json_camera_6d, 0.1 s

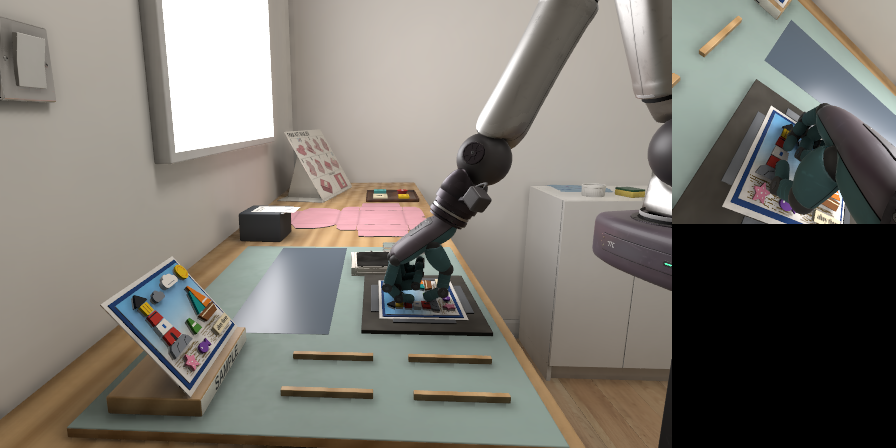R 128 123 715, 14 97 20, -98 11 16, 4, tips 17 33 106, 18 61 107, 7 43 74, -10 41 66, -21 39 59. Base. Camera 1123, -2 -98 -22
{"arm": {"position": [0.128, 0.123, 0.715], "rotation": [-0.134, 0.217, -0.967, -0.981, 0.109, 0.160], "gripper": 0.004, "thumb": [0.017, 0.033, 0.106], "index": [0.018, 0.061, 0.107], "middle": [0.007, 0.043, 0.074], "ring": [-0.010, 0.041, 0.066], "little": [-0.021, 0.039, 0.059]}, "base": [0.000, 0.000, 0.000]}

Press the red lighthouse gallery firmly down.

{"arm": {"position": [0.138, 0.118, 0.712], "rotation": [-0.134, 0.217, -0.967, -0.980, 0.114, 0.161], "gripper": 0.005, "thumb": [0.017, 0.033, 0.106], "index": [0.018, 0.061, 0.108], "middle": [0.007, 0.043, 0.074], "ring": [-0.010, 0.041, 0.066], "little": [-0.021, 0.039, 0.059]}, "base": [0.000, 0.000, 0.000]}
